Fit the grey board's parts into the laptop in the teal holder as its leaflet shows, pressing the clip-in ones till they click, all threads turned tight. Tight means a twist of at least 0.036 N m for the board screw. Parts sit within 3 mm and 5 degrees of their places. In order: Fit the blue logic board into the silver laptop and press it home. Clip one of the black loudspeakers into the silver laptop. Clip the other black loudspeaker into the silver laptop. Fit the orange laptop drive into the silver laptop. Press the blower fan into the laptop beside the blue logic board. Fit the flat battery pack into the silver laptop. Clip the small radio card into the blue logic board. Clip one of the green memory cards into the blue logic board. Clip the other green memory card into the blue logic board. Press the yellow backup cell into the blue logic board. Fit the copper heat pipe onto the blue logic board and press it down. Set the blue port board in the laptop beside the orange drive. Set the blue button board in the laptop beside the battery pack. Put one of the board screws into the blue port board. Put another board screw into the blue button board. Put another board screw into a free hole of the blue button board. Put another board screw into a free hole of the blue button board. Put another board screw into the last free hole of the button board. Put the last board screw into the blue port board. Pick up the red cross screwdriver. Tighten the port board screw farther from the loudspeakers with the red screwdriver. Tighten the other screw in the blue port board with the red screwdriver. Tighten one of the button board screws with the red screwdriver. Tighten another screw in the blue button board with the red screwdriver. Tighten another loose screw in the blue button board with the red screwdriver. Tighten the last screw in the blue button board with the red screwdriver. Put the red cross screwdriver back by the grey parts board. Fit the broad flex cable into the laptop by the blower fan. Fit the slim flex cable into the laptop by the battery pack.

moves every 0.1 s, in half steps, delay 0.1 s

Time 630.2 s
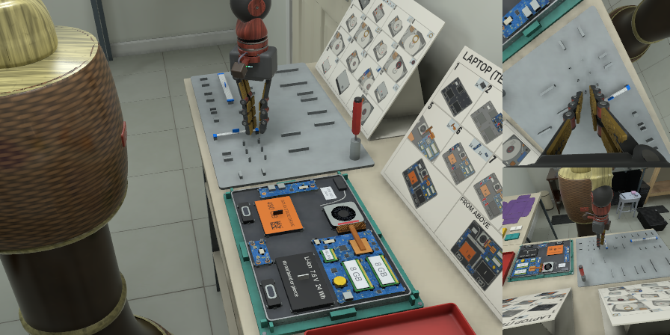C534 R496657525500600500405500530015e460489513

hold
hold
R498496496
R498496493
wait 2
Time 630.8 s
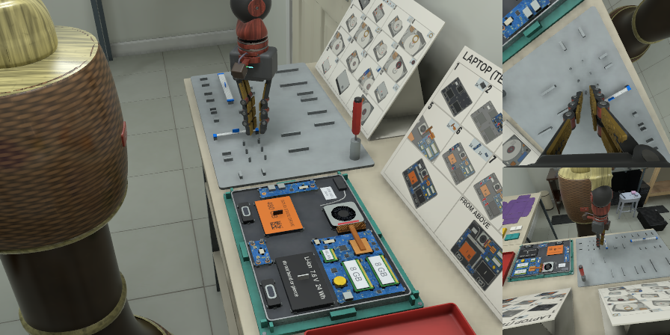C534 R496657524500600500405500530015e460489513

hold
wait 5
R500504497
R500510497
R500518497
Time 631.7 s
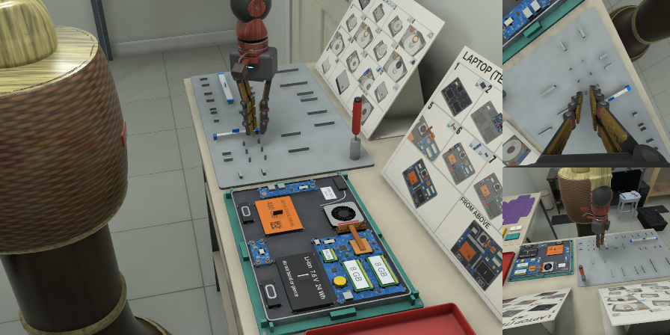C534 R496657524500600500405500530015e460490513

R499520499
R497518497
R499512499499500499500
R500506497
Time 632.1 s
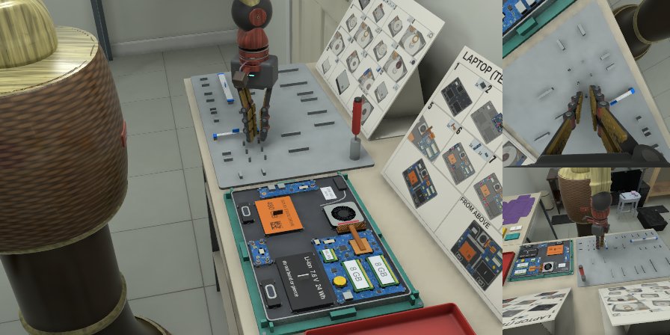C534 R496662524500600500405500530015e462493514

hold
hold
R499498499500500500485
hold
hold
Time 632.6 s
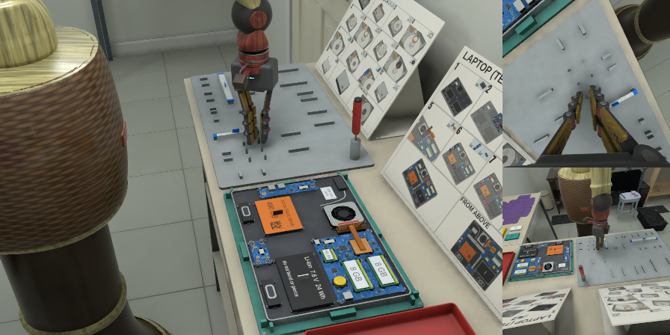C534 R496663524500600499405501530015e463494514

hold
R497496497
hold
hold
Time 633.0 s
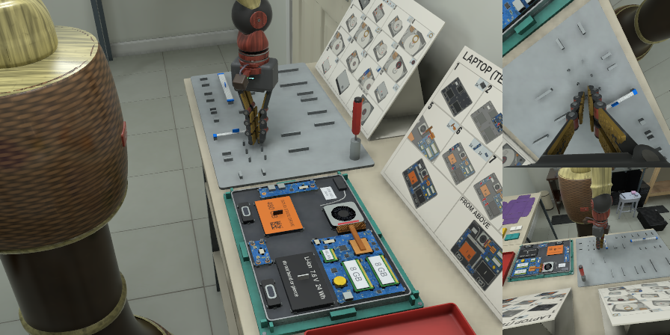C534 R496663524500600499405500530006e463494514

hold
hold
hold
R500482497
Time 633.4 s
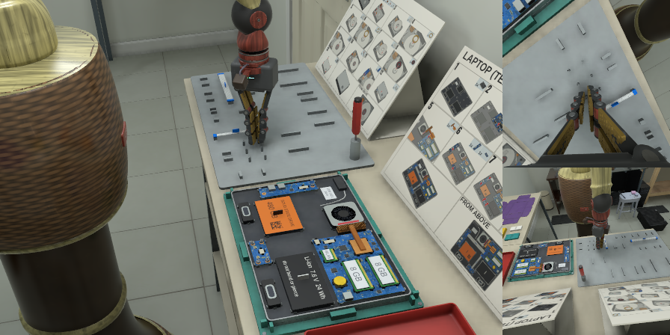C534 R496663524500600499405500530006e463494514

R498468490
R499460463500502500500e486474471
R499464431e493478449
R503474395501506501500e501482429
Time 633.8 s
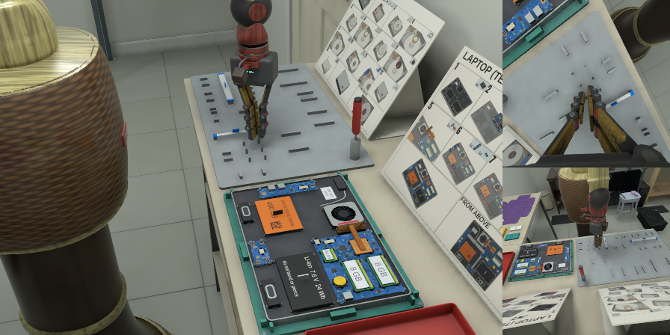C534 R497658520500600499405501531006e461490512

R504484374500508500500e506492418
R503494366500510500500
R502498370497510500500
R503500387497508500500
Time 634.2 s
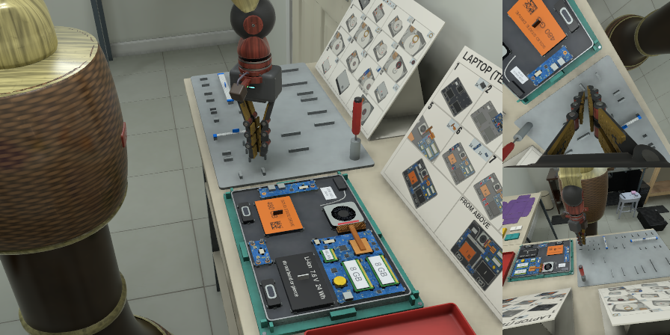C534 R498655495500600501407500536006e460487495

R500504404497506500500
R501506424
R500508442
R499510460497502500500
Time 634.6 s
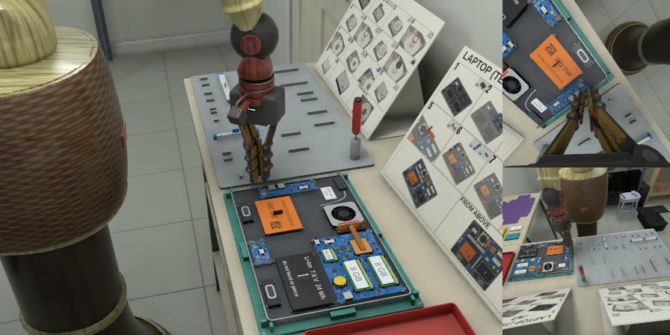C534 R498656476500600501408500540006e461488481

R499512475
R500512489
R497510497500500500500
hold
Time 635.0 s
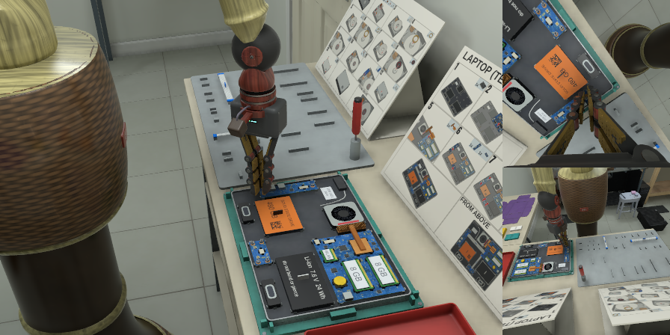C534 R498659471500600500409500540006e462491477

R499500501
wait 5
R499496501
hold
hold
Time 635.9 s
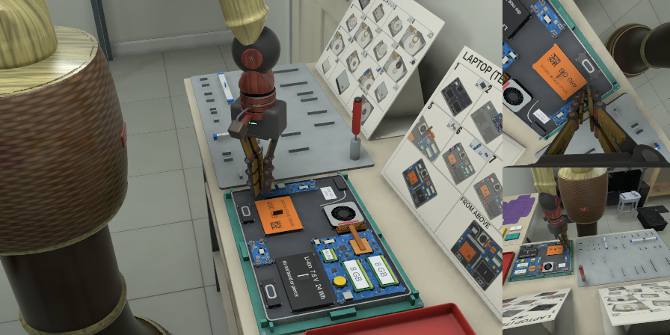C534 R498660472500600500409500540006e463492477

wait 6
R497500500
R499502499
R499504499
R499504499
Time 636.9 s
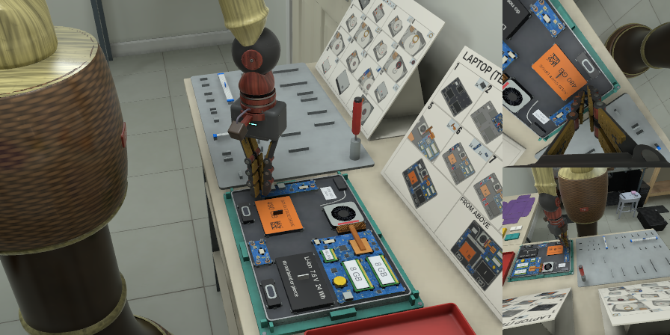C534 R498661472500600500409500540006e463492477

R499504499
R499502499
R497500500
R497500500
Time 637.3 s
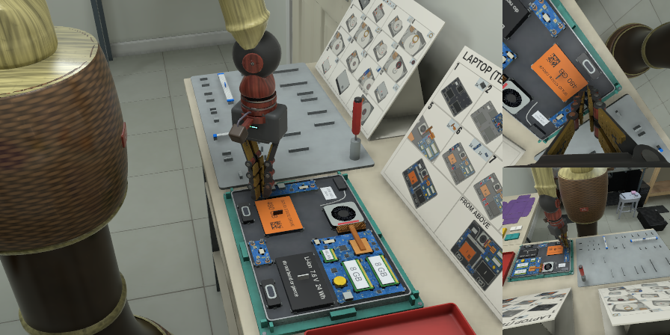C534 R499662471500600500409500540006e464493477

R499500501
R499500501
hold
R497500500
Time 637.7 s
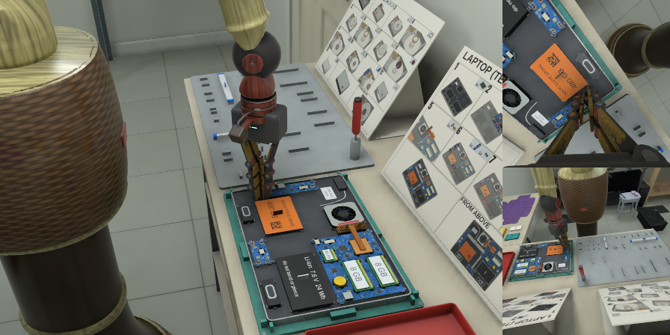C534 R499662471500600500409500540006e464493477

hold
hold
R497498500
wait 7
R497498500500500500510
R497498500500500500506
hold
hold
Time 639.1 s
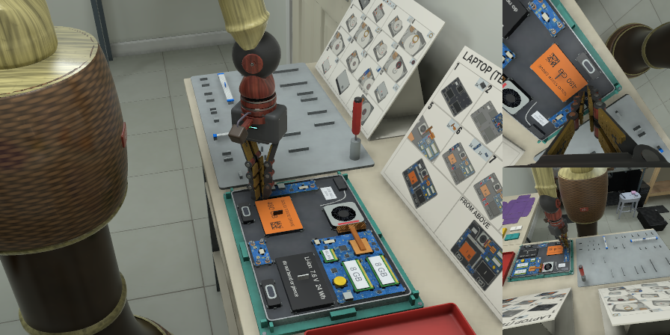C534 R499662471500600500409500540006e464493477

hold
hold
hold
hold
R499486499501500499520
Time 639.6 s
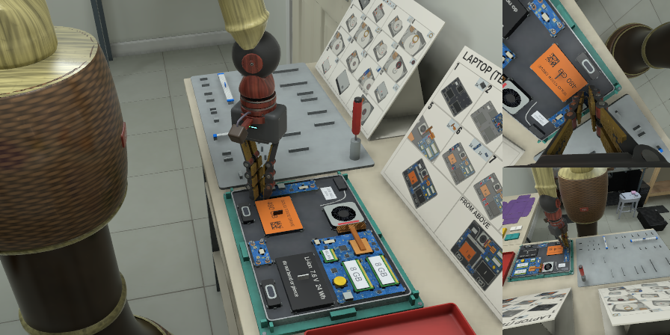C534 R498662471500600500409500540011e464493477

R499468501
R503440503500502500500
R507418507500506500500
R522402518500520500500
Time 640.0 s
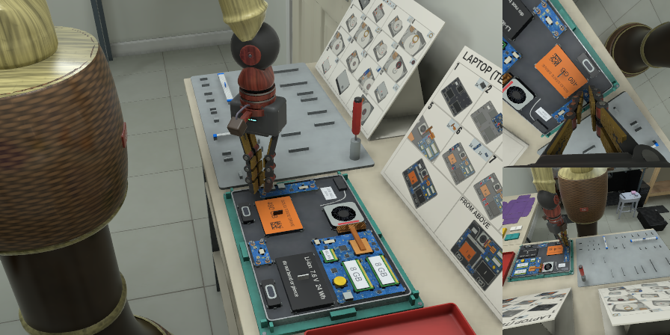C534 R499656472500600500409500541012e461489478

R538396530500532500500
R561406546499542501500
R577424556500548503500
R588444564501552501500
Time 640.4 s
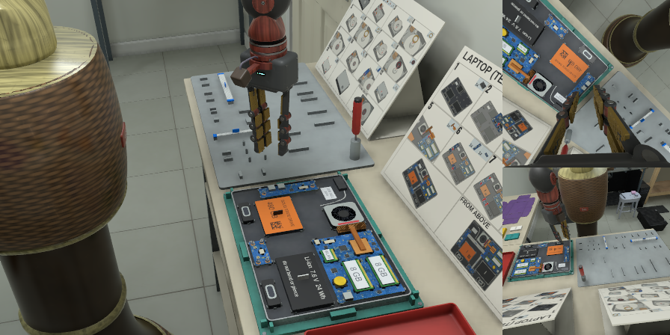C534 R506637477501600499419501558032e453476483

R594458567501554501500
R594470570500554500500
R592476568501550499500
R585480564501544499500
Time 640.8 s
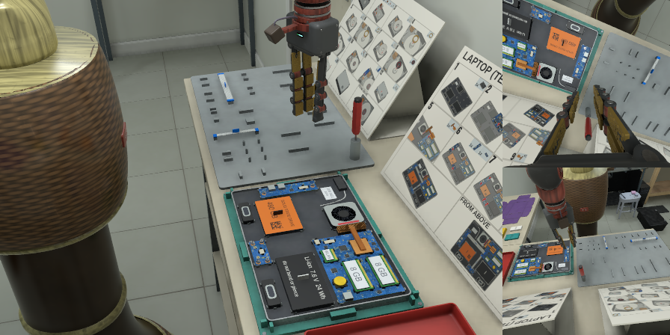C534 R526628491499600499446501584032e459477491

R578480557501538499500
R564484546501528499500
R551488537501520499500
R536494526501512499500
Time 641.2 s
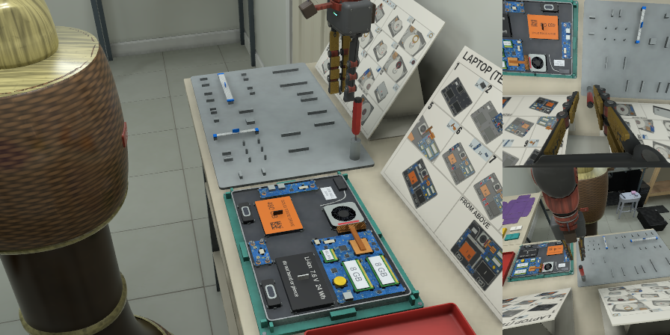C534 R542625503499600498472501596032e466482497

R527496518503508497500
R513500510
R506502503501502499500
R499504499
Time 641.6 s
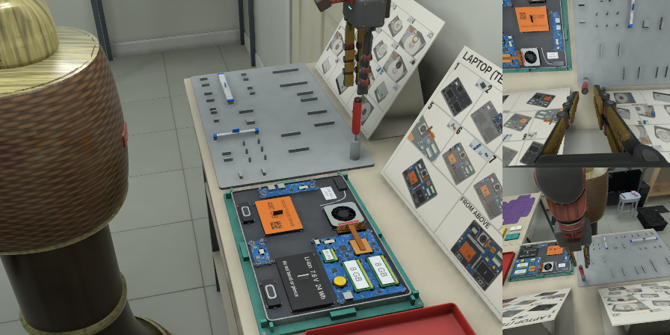C534 R549624508500600499478501598032e469485499

R499502499
hold
hold
R497496497
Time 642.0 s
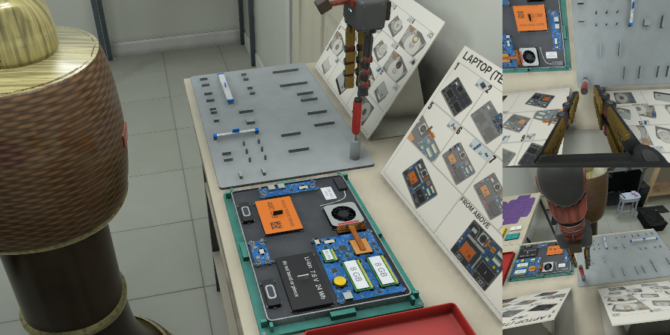C534 R549626508500600499478501598032e470486499

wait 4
R497496494
hold
hold
hold
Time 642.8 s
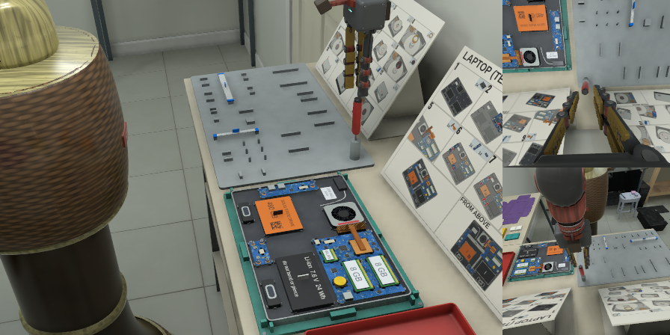C534 R549625507500600499478501598032e470486499

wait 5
R497506497
R498516496
R498530496500502500500
R501540496
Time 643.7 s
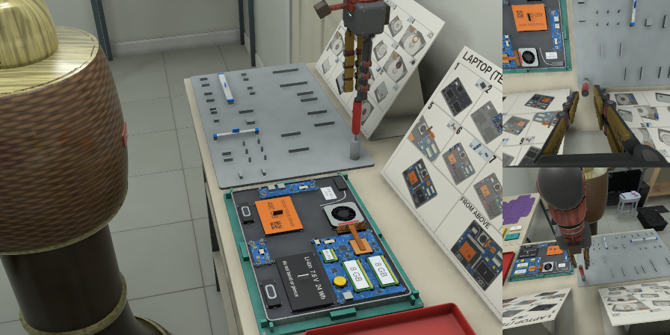C534 R549628507500600499479501598032e470487499

R498552496
R498556496
R498552496
R498546496
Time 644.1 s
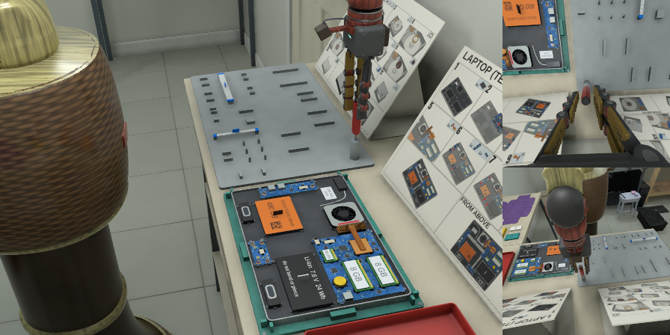C534 R549640507499600499479501598032e474494499

R497536497
R497530497
R496520499
R497512497
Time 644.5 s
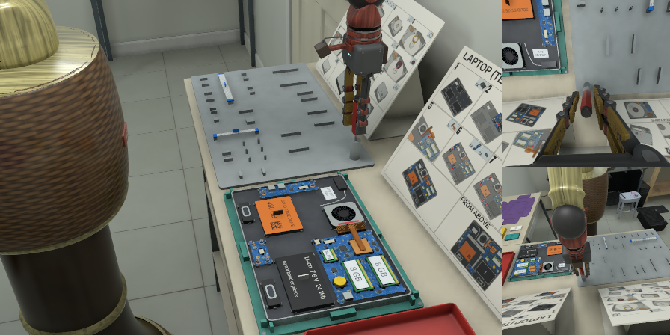C534 R549648507500600499479501598032e477499499

R499504499
hold
hold
R499496499500500500468
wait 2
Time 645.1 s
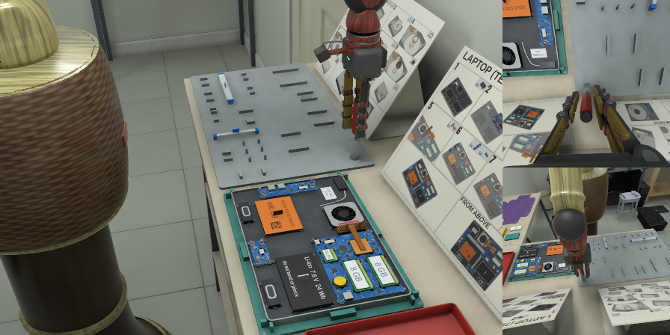C534 R549649507500600499479501598032e478501499

hold
hold
hold
hold
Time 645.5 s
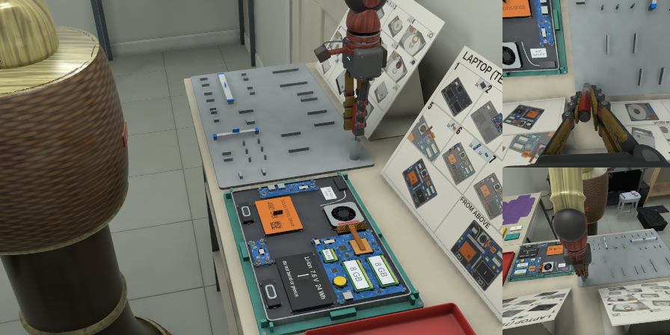C534 R549649507500600499479501598017e478501499

hold
hold
hold
hold
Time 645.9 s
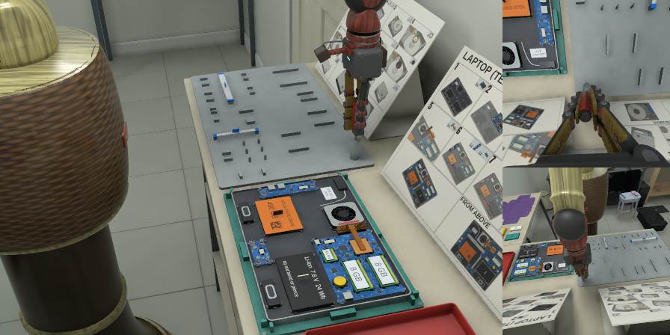C534 R549649507500600500479500598016e478501499

hold
R498482496
R497464497
R497438497
R493426493500496500500
R477440475500472500500
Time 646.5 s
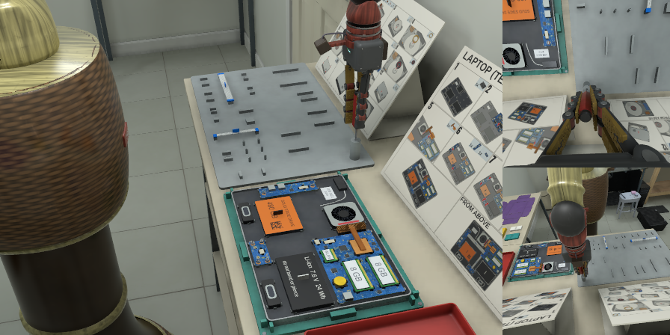C534 R549643507500600500479500598016e476496499

R459468453500446500500
R452492443500426500500
R455500446499420501500
R458506452499418501500
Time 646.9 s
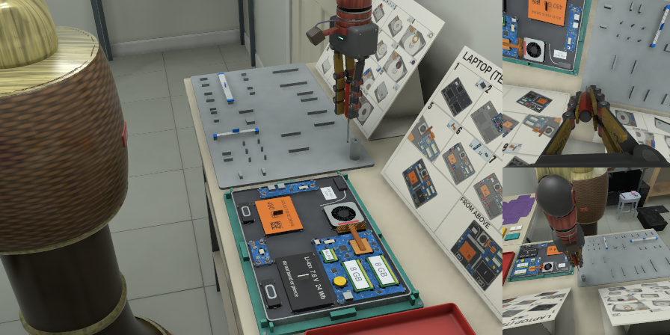C534 R543635499501600500449500586016e470488495

R459508456499416501500
R459506456499416499500
R459506456499418499500
R461506457500426500500
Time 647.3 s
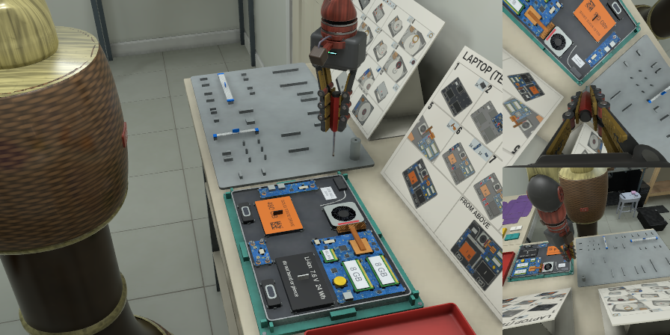C534 R534637490500600500409500542016e467486490

R464506460500434500500
R468506464499446499500
R471508470499458499500
R477508478499472501500
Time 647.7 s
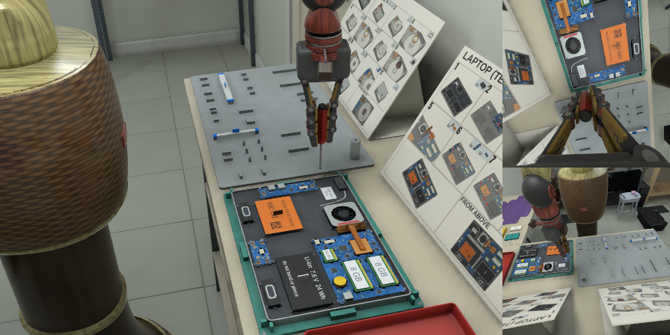C534 R527639482500600501400500495016e464484485

R483506484499480501500
R490506490500488500500
R494506495
hold
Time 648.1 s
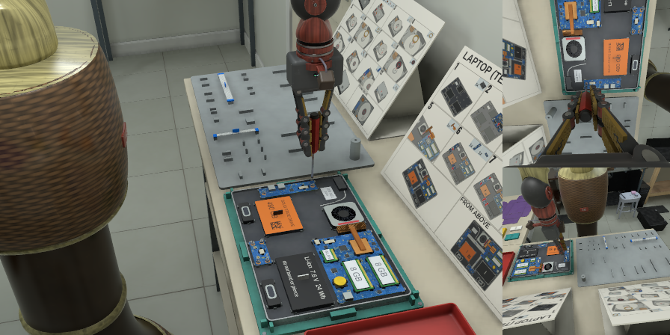C534 R524641478500600500402500479016e464485483

R496500499
hold
R497498500
hold
hold
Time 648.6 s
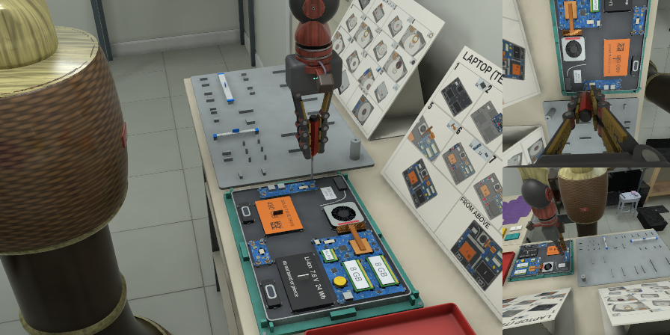C534 R523642478500600500402500479016e464485483

hold
hold
R499496501
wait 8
R500504497
R500512494
R498510496
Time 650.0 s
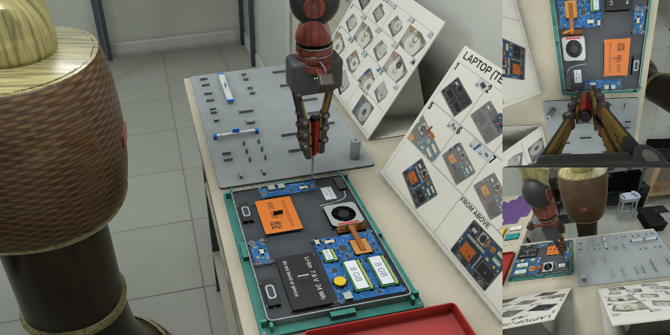C534 R524643478500600500402500479016e465485483

R499504499
R499498499
R497498497
R500498500
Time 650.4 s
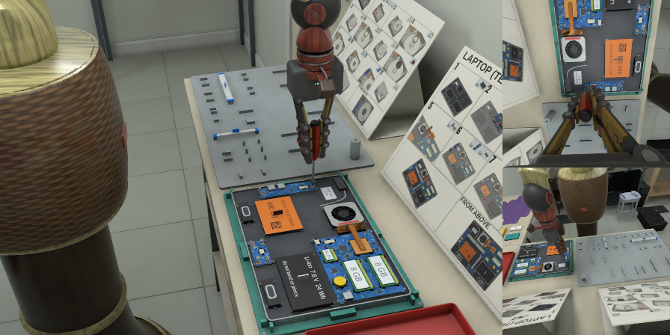C534 R524645477500600500402500479016e466487482

R500498503
R497496503
R494496500
hold
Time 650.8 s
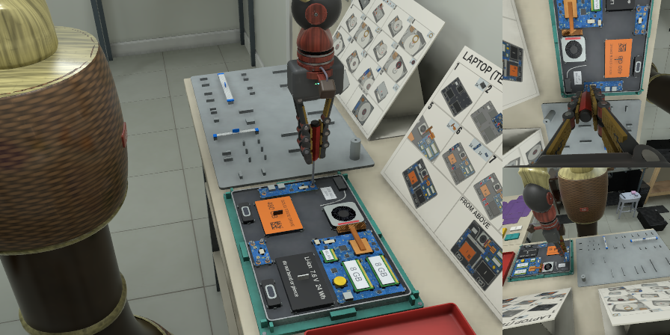C534 R524645478500600500402500479016e466487483

R497498500500508500500
R499500499500544500500
R499498499501582501500
R499498499501604501500
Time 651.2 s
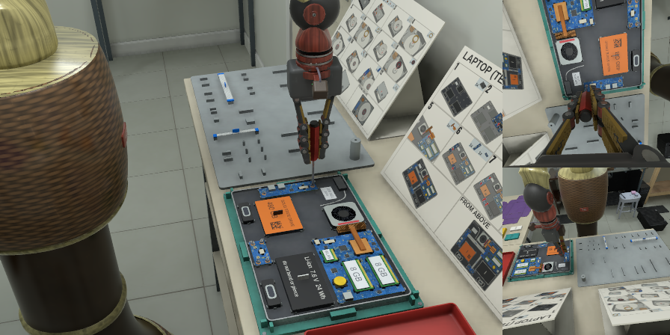C534 R524645477501600500400501499016e466487483

R497498500501608501500
R497498500500608500500
R497498500500608500500
R497498500500610500500
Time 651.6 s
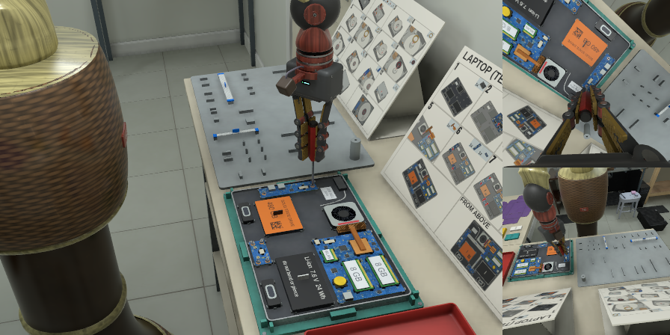C534 R524645477500600500428500569016e466487483

R497498500503610500500
R496498499503608500500
R497498500503608500500
R497498500500610500500
